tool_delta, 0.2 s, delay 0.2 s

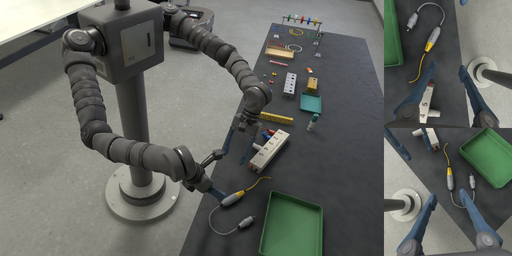R 105 741 521, 47 84 28, 60 -6 -80, 63. L 199 757 688, -22 93 -28, -80 -1 60, 60. Camera 872, 3 67 74, 100 -5 0

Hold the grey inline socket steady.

R502515568502492510495 L496497540501500500500
